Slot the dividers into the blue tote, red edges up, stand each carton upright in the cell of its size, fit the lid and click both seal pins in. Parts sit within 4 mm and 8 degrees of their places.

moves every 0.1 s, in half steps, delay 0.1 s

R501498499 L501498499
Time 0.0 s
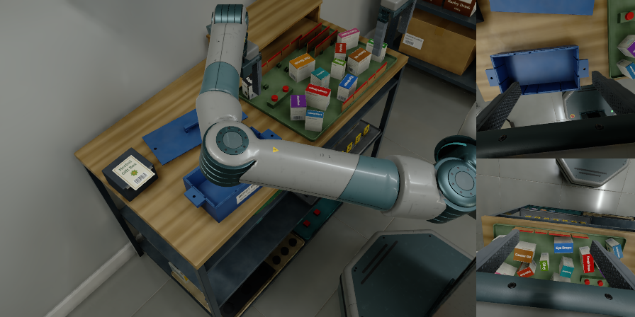C552 R599710520500600500429500429128e675654556 L485707459500600500571500571128e485653375

B503503505
B511512518
B521524534
B530534548
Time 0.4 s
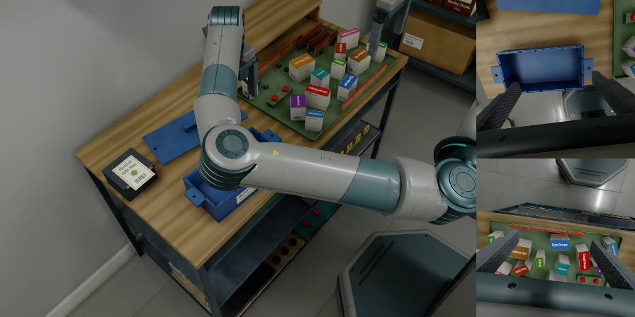C552 R588709518499600500433499426128e660655557 L478706451499600499567501574128e480653367

B535541557
B537544561
B535542559
B530536551
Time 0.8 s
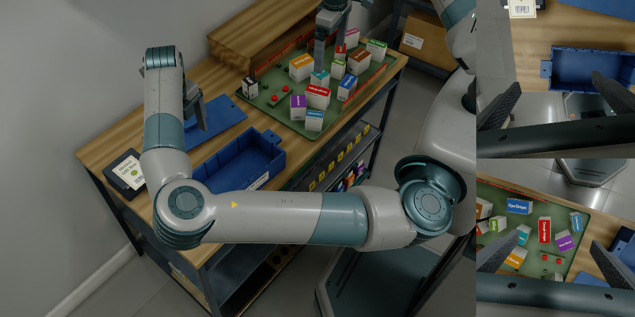C552 R542710502500600500447500415128e609654555 L444708418501600500553500585128e464653336

B522526539
B513515523
hold
hold
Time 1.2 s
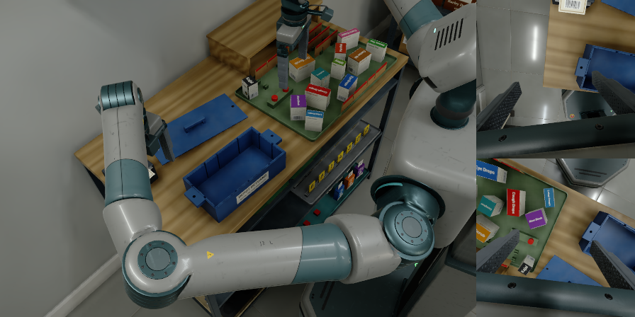C552 R524709493500600500454501411128e587654551 L434708401501600501546499589128e460652321

hold
hold
hold
hold
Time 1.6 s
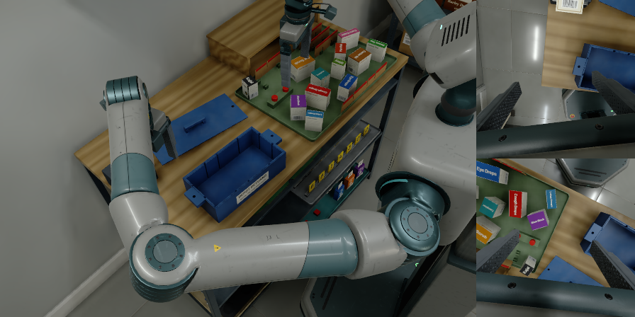C552 R526710494500600500454500411128e587654551 L435707402500600500547500589128e460653322

hold
hold
hold
hold
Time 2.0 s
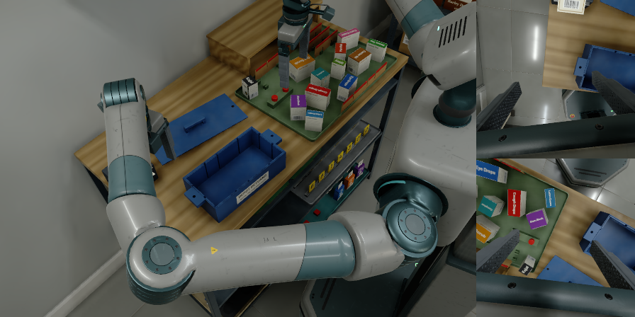C552 R526710494500600500454500411128e587654551 L435707402500600500547500588128e460653322

hold
R510502504500518500500
R520506508500538500500
R532512516500560500500
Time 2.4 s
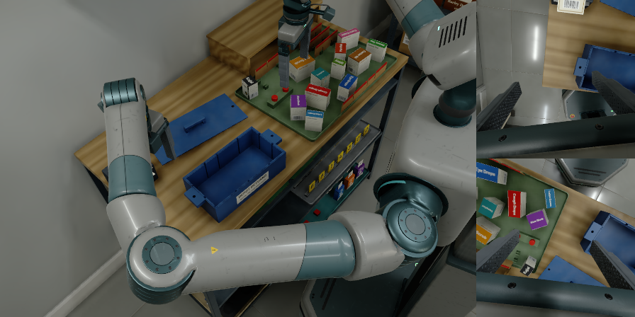C552 R526710494500600500447500415128e589655551 L435707402500600500547500588128e460653322

R538514518500576500500
R540516521500584500500e547502511
R542516522500586500500e548502509
R543516521500586500500e553502511
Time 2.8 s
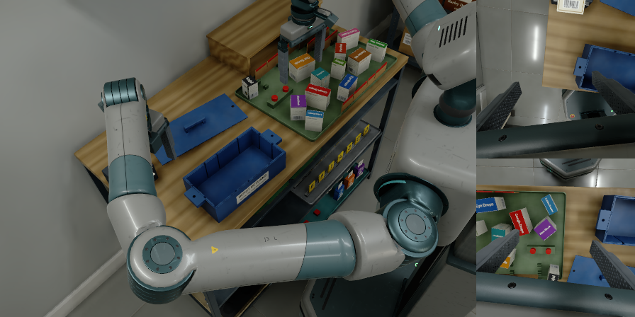C552 R532713498500600500416500446128e596655553 L435707402500600500547500588128e460653322

R543516521500588500500
R543516521500588500500
R542518522500588500500
R542518522500588500500
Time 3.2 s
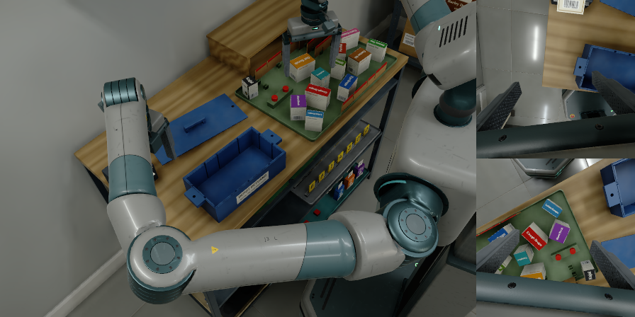C552 R539716502500600500400500492128e605657555 L435707402500600500547500588128e460653322

R542518522501588499500e548508507
R543516521501588499500e550508505
R543516521501588499500e548510504
R542516520500588500500e551514504
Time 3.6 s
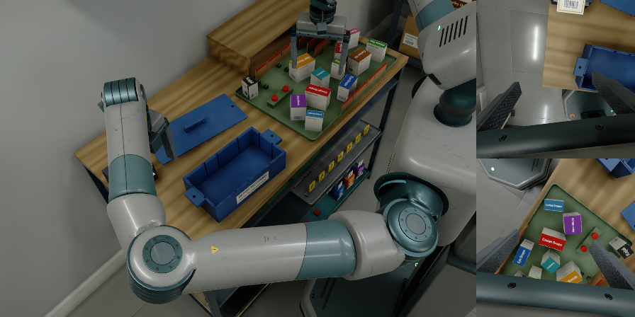C552 R546719505500600500408500540128e613658556 L435707402500600500547500588128e460653322

R542516520500588500500e551516504
R543516521500588500500e552516502
R542516522500588500500e551520501
R542516522500588500500e552520499
